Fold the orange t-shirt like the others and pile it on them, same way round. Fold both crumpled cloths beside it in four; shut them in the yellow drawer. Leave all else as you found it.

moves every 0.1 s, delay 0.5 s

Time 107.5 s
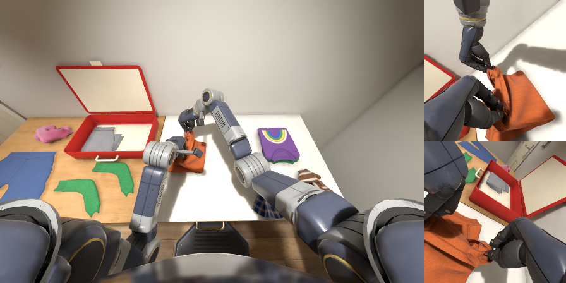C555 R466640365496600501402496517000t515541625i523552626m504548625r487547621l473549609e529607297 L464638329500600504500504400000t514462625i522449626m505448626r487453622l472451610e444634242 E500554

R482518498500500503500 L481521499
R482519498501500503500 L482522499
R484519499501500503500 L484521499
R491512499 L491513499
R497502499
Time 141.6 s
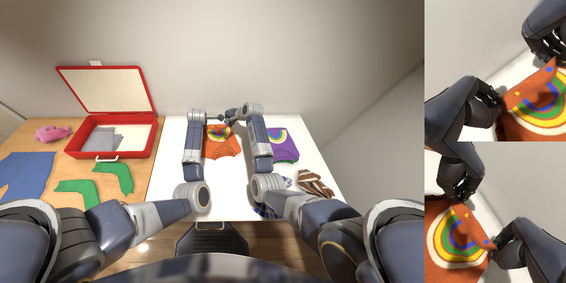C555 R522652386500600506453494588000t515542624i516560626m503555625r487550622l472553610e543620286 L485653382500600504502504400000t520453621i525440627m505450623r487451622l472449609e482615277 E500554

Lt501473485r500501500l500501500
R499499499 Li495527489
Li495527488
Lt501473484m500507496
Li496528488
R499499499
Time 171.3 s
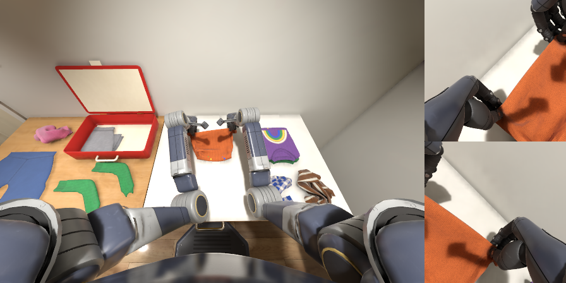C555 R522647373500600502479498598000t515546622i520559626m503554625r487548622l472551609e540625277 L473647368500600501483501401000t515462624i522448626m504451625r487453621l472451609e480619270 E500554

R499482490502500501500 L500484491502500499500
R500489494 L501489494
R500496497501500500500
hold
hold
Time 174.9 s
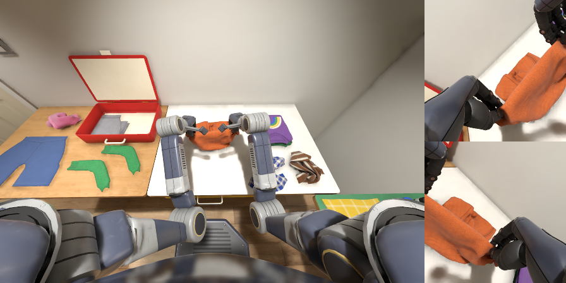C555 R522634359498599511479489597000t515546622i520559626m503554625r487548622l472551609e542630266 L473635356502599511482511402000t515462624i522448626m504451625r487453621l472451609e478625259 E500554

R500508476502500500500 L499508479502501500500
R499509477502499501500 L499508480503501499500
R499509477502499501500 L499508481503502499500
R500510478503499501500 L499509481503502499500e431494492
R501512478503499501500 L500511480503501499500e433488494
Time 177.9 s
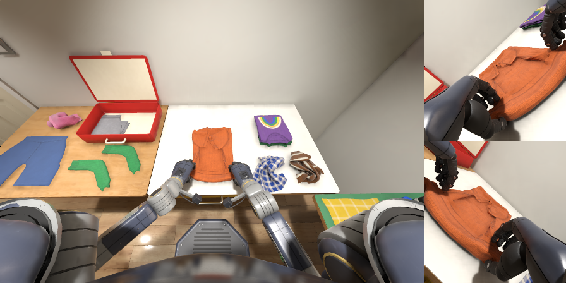C555 R522660314492595530475469592036t515521624i521573625m504572625r487570622l472573609e565621204 L472659317508595530476531408035t515479624i521428626m504428625r488430622l472428610e403619225 E500554

hold
R500499499
L500499499
R500499498 L500499498
hold
R500499498 L500500498
L500499498
R500499498
R500499498 L500499498
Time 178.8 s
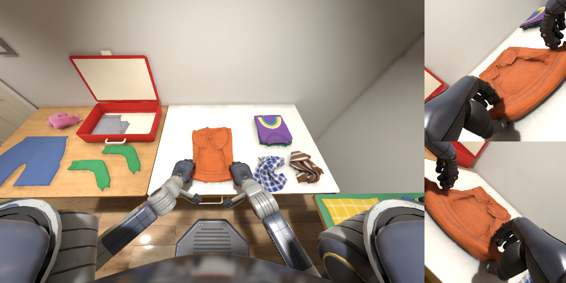C555 R522659314492595530475469592034t515522624i521572625m504572625r487572622l472574609e565621204 L472659317508595530476531408035t515478625i521429625m504428625r488428621l473426609e403619225 E500554

R500499497 L500499497e495497501
R501498495 L500498496e494497500
R501497493 L500498495
R501497493 L499498493
R501497495 L499497493
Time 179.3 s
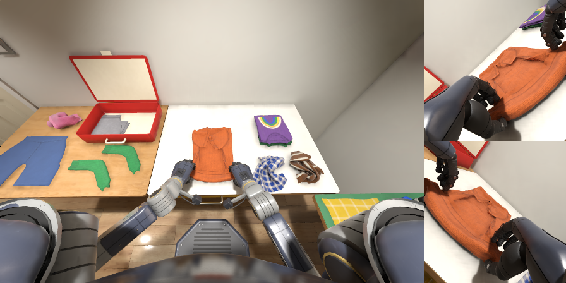C555 R522659313492595530475469592034t515522624i521572625m504572625r487572622l472574609e565620203 L472659316508595530476531408035t515478625i521429625m504428625r488428621l473426609e403618225 E500554

R503496496500498500500 L498495494500502500500
R505494498498495499500 L496493496499505501500
R508491499497493498500 L494491497497508501500
R511487500497492499500 L490487498497508501500
R514483500497491499500 L485482499497508501500
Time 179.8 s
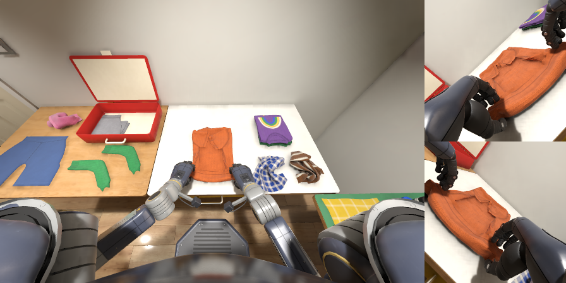C555 R522658311492595530475469592034t515522624i521572625m504572625r487572622l472574609e565619201 L472658314508595530476531408035t515478625i521429625m504428625r488428621l473426609e401617224 E500554

R517479501497491498500 L482479499497509501500
R519476501497491498500 L480477499497509502500
R521474502496492499500 L477474500497508502500e469456513
R519477502497493499500e506506515 L480477500497507501500e478461506
R510487501 L490487499
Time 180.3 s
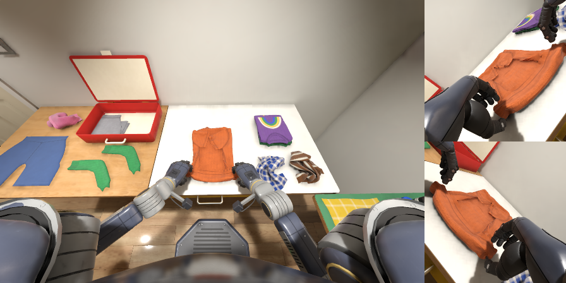C555 R526654310491596526466473590034t515522624i521572625m504572625r487572622l472574609e573618203 L469654312509596526467527410035t515478625i521429625m504428625r488428621l473426609e393611226 E500554

R503496500500499500500
L501500499
L500500499500500500500
hold
hold
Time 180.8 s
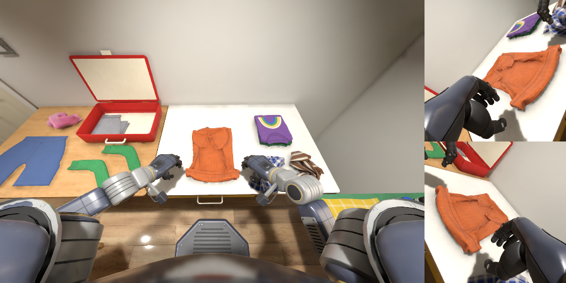C555 R536641310490598518451479584034t515522624i521572625m504572625r487572622l472574609e579620210 L457641312510598518451521415035t515478625i521429625m504428625r488428621l473426609e377590233 E500554

Le503504496
Le508513489
Le514521483
Le517524481
Le520524481
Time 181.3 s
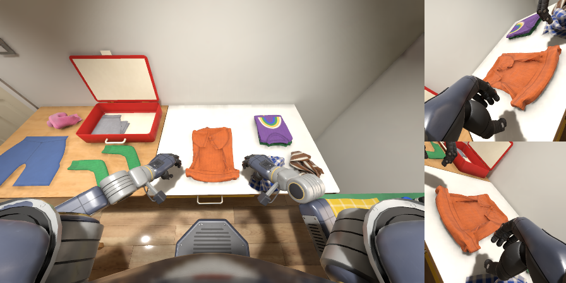C555 R536641311490598518450479584034t515522624i521572625m504572625r487572622l472574609e579620211 L457641312510598518451521415035t515478625i521429625m504428625r488428621l473426609e377589233 E500554

Le522524482
Le524523483
Le526523484
Le528522485
Le530522486
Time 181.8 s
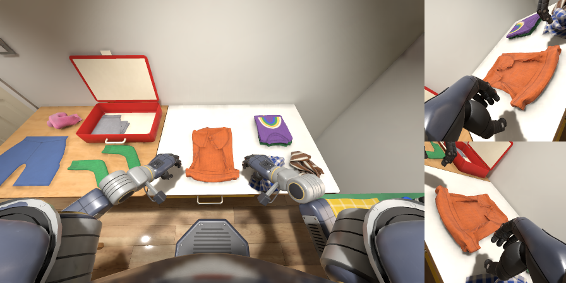C555 R536641311490598518450479584034t515522624i521572625m504572625r487572622l472574609e579620211 L457641312510598518451521415035t515478625i521429625m504428625r488428621l473426609e382596226 E500554

Le531520488
Le532519490
Le532517492
Le532516494
Le532514495
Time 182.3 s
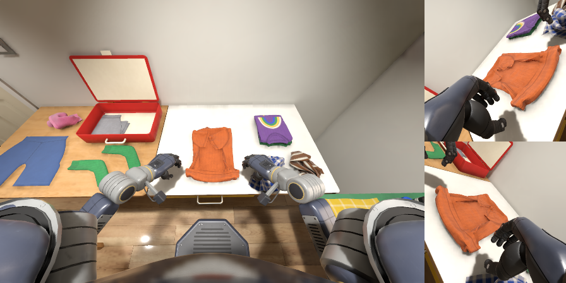C555 R536641311490598518450479584034t515522624i521572625m504572625r487572622l472574609e579620211 L457641312510598518451521415035t515478625i521429625m504428625r488428621l473426609e396609217 E500554

Le532513496
Rt500502500i500498500m500497500r500498500l500498500 L501500501t500497500i500502500m500503500r500502500l500502500e530512500
R502500509499498499500t500504500i500499500m500499500 L507500513499503501500t500495499m500501499r500503500e529520522
R505499520498495499500t500501500m500498500 L514501529498505502500t500498500m500502500r500501500
R506500526498493499500t500505499i500498500m500498499r500499500 L518502538497506502500t500495499i500503500m500501500r500501500
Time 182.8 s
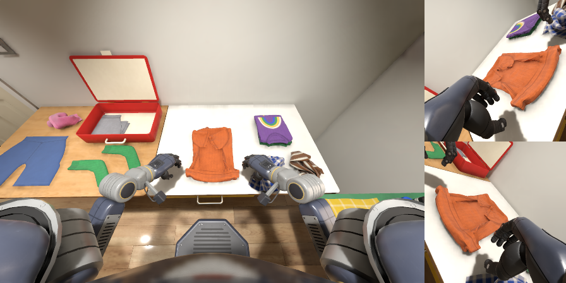C555 R536641311490598518450479584034t515522624i521572625m504572625r487572622l472574609e579620211 L457641312510598518451521415035t515478625i521429625m504428625r488428621l473426609e413619212 E500554

R506500527498493498500t500500501i500499500m500499500 L519503539497507502500t500501500i500501500
R506499523499495498500t500504500i500499500m500499500 L516502531497506502500t500501500
R504499516499496499500t500498500 L512501523498504501500i500499500
R503501511498496499500 L509501519499504501500
R502501513498496499500e420502546 L509502521499504501500
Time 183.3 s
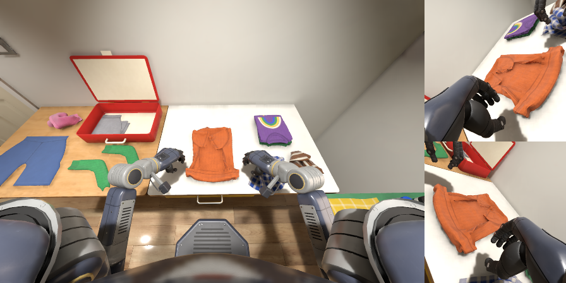C555 R538640317490598516446481582030t515525624i521570625m504570625r487570622l472572609e576624218 L461641320509598516447519417029t515475624i521431625m504430625r488430621l473428609e430629221 E500554

R501500519498495498500m500501500e428491555 L512504528498505502500
R505497526499494497500e451485559 L515505533498506502500
R505498528498493498500 L516505535498507502500
R506498527498492498500 L516506534498507503500
R504499528498491497500 L516508536498509503500
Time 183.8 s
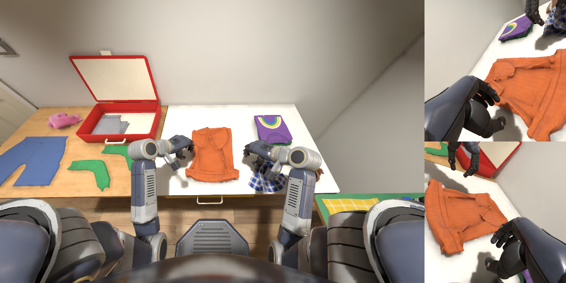C555 R540641326490599511438485577029t515525624i521569625m504568625r487570622l472572609e550634238 L468643335508599510438513422029t515475624i521431625m504431625r488430621l473428609e450634244 E500554

R504501530498490496500 L516512538499510502500
R504503532498489496500 L515516539499511502500
R503503530498489496500 L514518536499511502500
R502503523498489496500 L511518527499511502500
R501502515499490497500 L507517517499510502500
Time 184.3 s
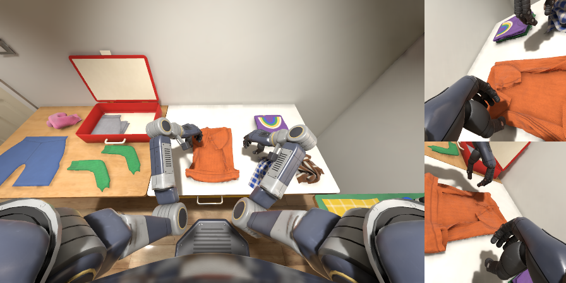C555 R542641340493600506428490569030t515525624i521569625m504569625r487570622l472572609e527627265 L477646353504600504428506431029t515475624i521431625m504431625r488430621l473428609e464629264 E500554

R500501506 L503515507
R499500501500498500500 L500513500
R498501499500500500500 L500512497501500500500
R498500500 L500510498
R498501501 L500508499
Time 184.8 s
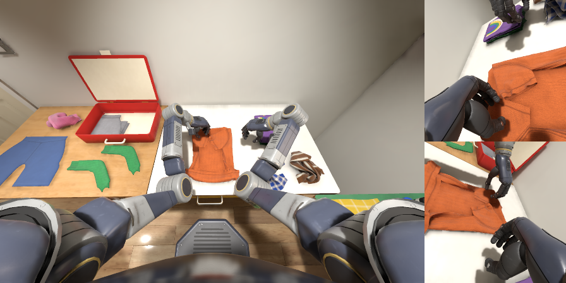C555 R545643355499600500415499552030t515525624i521569625m504569625r487570622l472572609e530618284 L484656371501600500415501447029t515475624i521431625m504431625r488430621l473428609e467618284 E500554

L499506500
R499500500 L499504499
R499500500 L500502499
hold
hold
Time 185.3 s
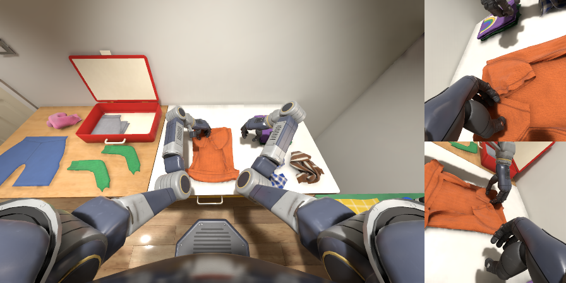C555 R544643357500600500413500550030t515525624i521569625m504569625r487570622l472572609e531617287 L484662372500600500413500450029t515475624i521431625m504431625r488430621l473428609e466617286 E500554

hold
Lt500496500i500505500m500505500r500504500l500505500
L499500499
Lt500496500i500505500r500504500l500505500
L499500498t500496500i500506500m500505500r500504500l500505500
Lt500496500m500505500r500504500
Lt500496500i500506500r500504500l500504500
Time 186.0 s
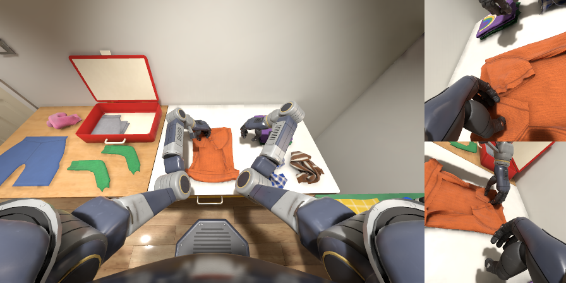C555 R544644357500600500413500550030t515525624i521569625m504569625r487570622l472572609e531617287 L484664372500600500414500450029t515475624i521431625m504431625r488430621l473428609e465617286 E500554

Lt500496500i500506500m500505500r500504500l500504500
Lt500496500i500506500m500505500r500504500l500504500
Lt500495500i500507499m500505500r500505500l500504500
Lt500495500i500507499m500505500r500505500l500504500
Lt500495500i500507499m500505500r500505500l500504500
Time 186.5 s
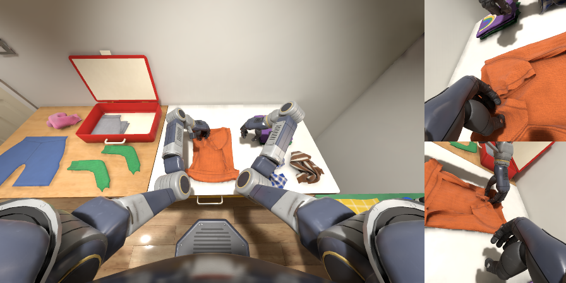C555 R544644357500600500413500550030t515525624i521569625m504569625r487570622l472572609e531617287 L484664372500600500414500450017t515471624i521439626m504438625r488436621l473436609e465617286 E500554

Lt500494500m500505500r500505500l500504500
Lt500494500i500505499m500505500r500505500l500504500
Lt500492499m500506499r500505500l500505500
Lt500494498i500503499m500501499r500506500l500506500
Lt502479492i498511495m500505497r500504500
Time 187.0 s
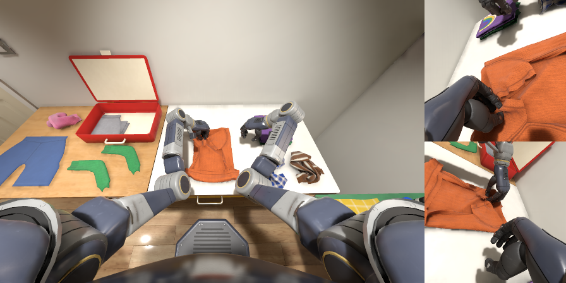C555 R544644357500600500413500550030t515525624i521569625m504569625r487570622l472572609e531617287 L484664372500600500414500450006t515466625i521446626m504444625r488442621l473441609e465617286 E500554

Lt504466484i497518491m500508495
Lt505458478i497522489m501510495
Lm501509495
hold
L499500499
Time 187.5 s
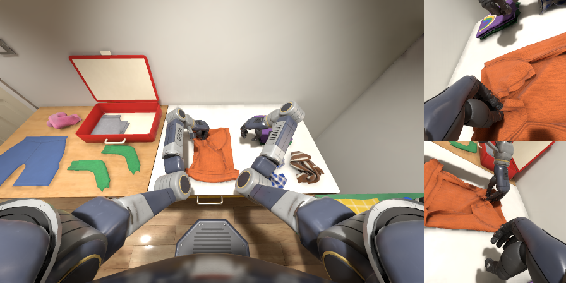C555 R544644357500600500413500550030t515525624i521569625m504569625r487570622l472572609e531617287 L484664372500600500414500450000t515463626i522449626m504451626r488451622l472449609e465617286 E500554

hold
L499500499e503498502
hold
L499500498
hold
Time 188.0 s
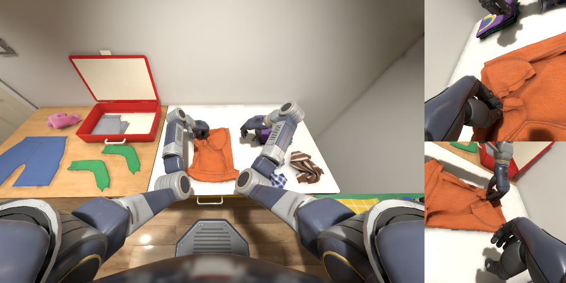C555 R544644357500600500413500550030t515525624i521569625m504569625r487570622l472572609e531617287 L484664372500600500414500450000t515459625i522449626m505451625r488453622l473451609e465617286 E500554

L499500499
hold
Li496524488
hold
hold
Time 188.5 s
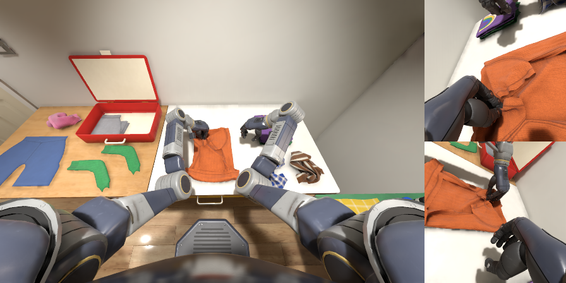C555 R544644357500600500413500550030t515525624i521569625m504569625r487570622l472572609e531617287 L484664372500600500414500450000t514457624i522448626m504450625r488453622l473451609e466617286 E500554

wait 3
R492500502e495497501 L496490499
R485501505e492496501 L492481499
R482501506 L491478500
R482501505 L491480500
R482502504 L490484500
R482502504 L489488500
R481502503 L488491499501500498500
R480502502 L487493499503500495500
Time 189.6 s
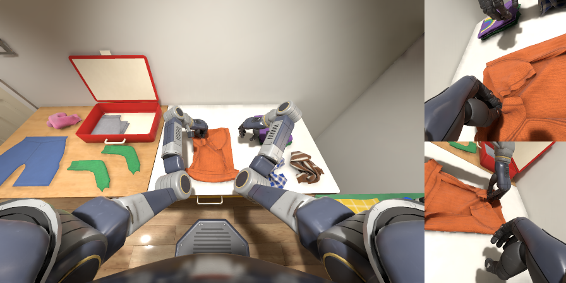C555 R541644359500600500413500550030t515525624i521569625m504569625r487570622l472572609e529616287 L482660372500600500414500450000t514456624i522449626m504450625r488453622l473451609e466617286 E500554

R480503501 L486495499504500494500
R480503501 L485496499504500494500
R479504502 L485497498503500494500
R480504502 L484498498503500494500
R480504502 L484498498503500494500
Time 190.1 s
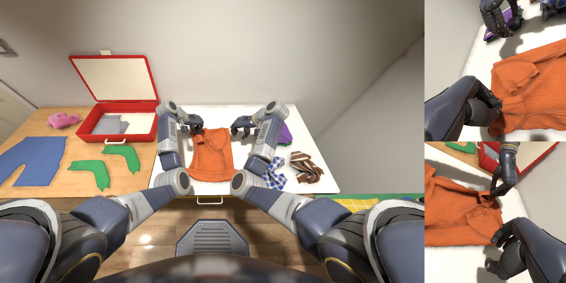C555 R532645361500600500413500550030t515525624i521569625m504569625r487570622l472572609e526616285 L477653372500600501414501450000t513456624i522449626m504450626r488453622l473451609e465616288 E500554

R481505501e492497498 L483499498503500494500
R482506501 L483502498504500493500
R483507501 L481505497505500492500
R484509500 L480509497505500491500
R484511500 L480513497505500491500
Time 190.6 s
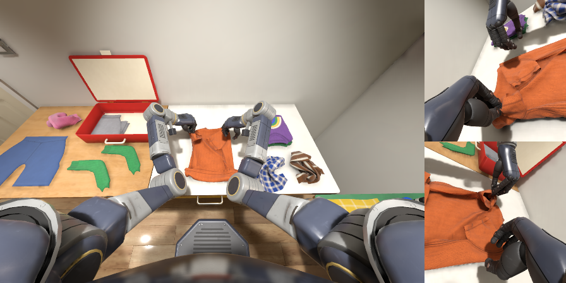C555 R520648363500600500413500550030t515525624i521569625m504569625r487570622l472572609e523617283 L469651372513599508414515450000t513456624i522449626m504450626r488453622l473451609e461617287 E500554

R484512500 L479517496505500491500
R486512500 L480517496505500492500
R492507499 L487510497
L496503498501500499500
R501499499
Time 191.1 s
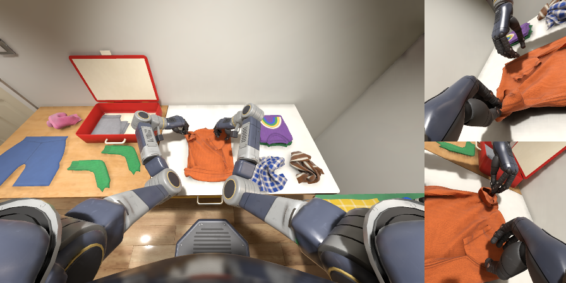C555 R511651364500600500413500550030t515525624i521569625m504569625r487570622l472572609e520616281 L460652372525596515417529452000t513456624i522449626m504450626r488453622l473451609e456619287 E500554

hold
hold
hold
hold
R497504500
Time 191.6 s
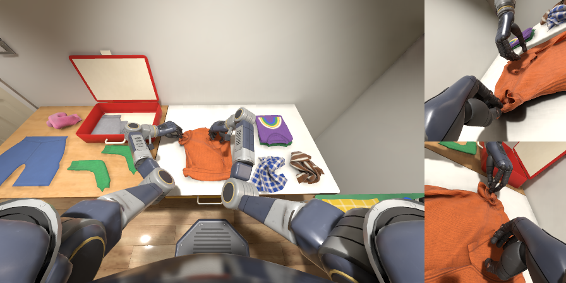C555 R504657364500600500413500550030t515525624i521569625m504569625r487570622l472572609e519617279 L452659371537590522422543455000t513456624i522449626m504450626r488453622l473451609e451619288 E500554

R493508501
R492508501
R493507501
R495507501
R498506500
R500505500
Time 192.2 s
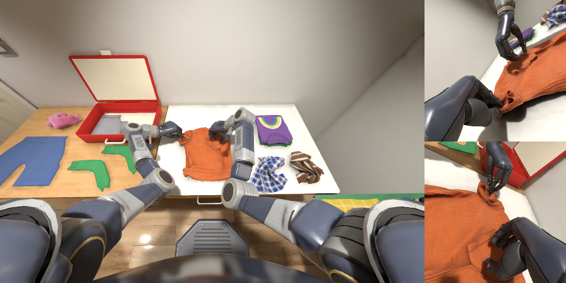C555 R504658365500600500413500550030t515525624i521569625m504569625r487570622l472572609e519617279 L452659371537591522422542455000t513455623i522449626m504452625r488453622l473451609e451619288 E500554

R500505499
R500504499r500497500l500497500
R501503499t500504500i500498500m500499500r500495500l500494500
R501502499t501509498i500496499m500497499
Rr500497500
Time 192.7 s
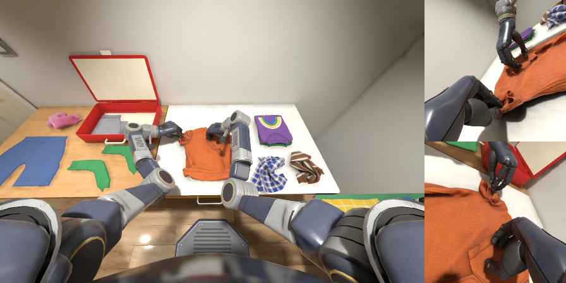C555 R500662366500600500413500550030t515525624i521569625m504569625r487570622l472572609e519617280 L452659371537591522422542455000t513455623i522449626m504452625r488453622l473451609e451619287 E500554

Rt500506499r500498500l500498500
Rt500500501m500499500
Rt500497501i500501500
Rt500497501i500501501r500498500l500499500
Rt500497501l500499500
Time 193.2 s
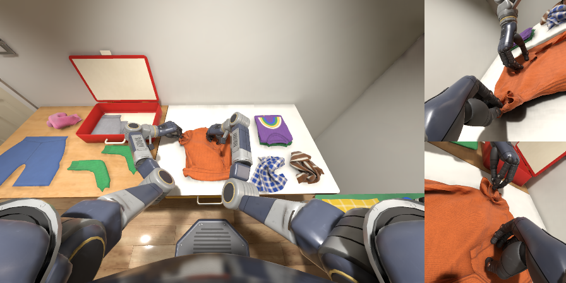C555 R500664366500600500413500550025t515528624i521568625m504568625r487565622l472567609e519617279 L452659371537591522422542455000t513455623i522449626m504452625r488453622l473451609e451619288 E500554

R501500498
Rr500499500l500499500
Rr500499500l500498500
R501500499m500499501
hold
Rt499500500i500499500
Rt501511497i500493499m500496499r500499500
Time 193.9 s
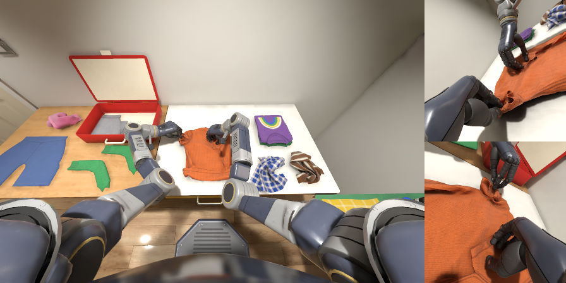C555 R500664366500600500413500550022t515529624i521566625m504566625r487562622l472564609e519617279 L452659371537591522422542455000t513455623i522449626m504452625r488453622l473451609e451619288 E500554

Rt502524491i500487496m500492497
Rt504534484i499481493m500489496l500499500
R501499499t503526487i499485494m500491497r500498500l500498500
R501499499t503519490
R501499498t503518491i500484495m500495499r500497500l500498500
Rt504519490i500483494m501494498r500497500l500497500
R501499499i500482493
R502500499t504519490i499481493m501493498r500497500l500497500
